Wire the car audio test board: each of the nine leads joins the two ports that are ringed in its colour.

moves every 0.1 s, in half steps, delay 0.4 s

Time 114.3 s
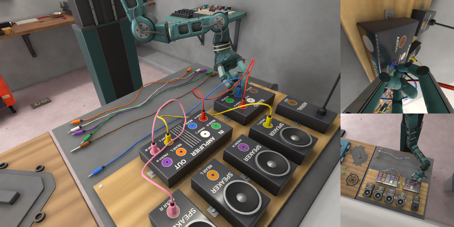C538 R549591394522553418500416445018t500529604i509505650m490506649e471547440

Ri508505499m492505499
Rt500500501i509505500m496502501
Rt500500498i502501502m501499502
Ri497498503m504497503
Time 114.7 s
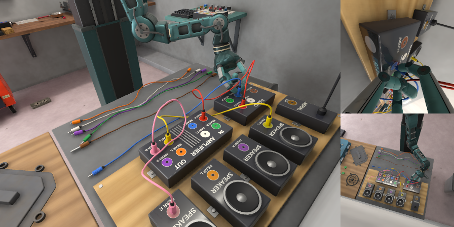C538 R549593394521554419501417445024t500530606i513507648m486508648e471547440

Ri493496502
Ri496498502m502499502
Rt500500501
Rm500500501
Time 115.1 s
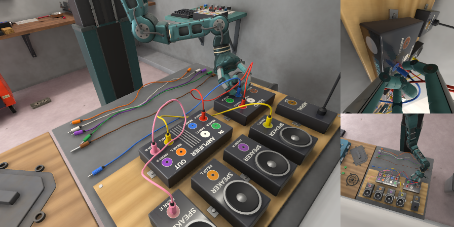C538 R549593393521554419501417445030t500529605i518511650m484509650e471547440

Rt500500502
hold
R500496500501500502500
R501472494504500514500
R501452487508500523500
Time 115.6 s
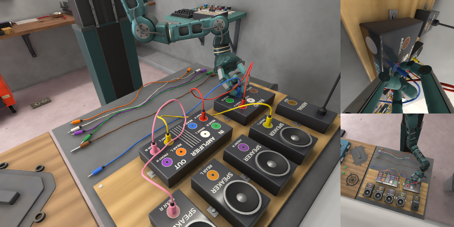C538 R549593393521554419501417445025t500530605i514508652m486508652e471547440

R502462489507500517500i499500500
R499486496503500508500
R500498500
hold
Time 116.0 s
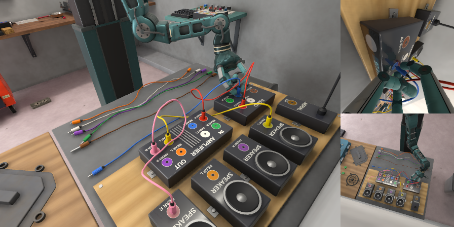C538 R549589393518557420506418443025t500530606i515508652m486508652e476546439

hold
Ri498499500m502499500
Ri484490490m517490490
hold
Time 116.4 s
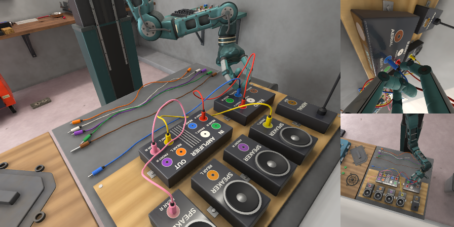C538 R549586392515560421511420441025t500529606i514508652m486508652e478545438

Ri484491489m516491489
Ri484491488m516491488
hold
Rt500500499
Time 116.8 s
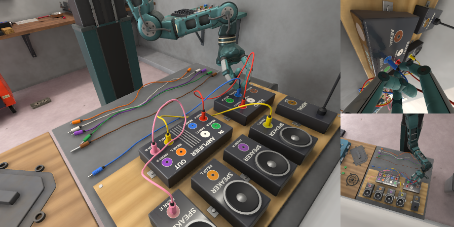C538 R549586392515560421511420441016t500530606i509505650m492505650e478545438

Rt500499498i485491489
hold
Rt500500499
hold
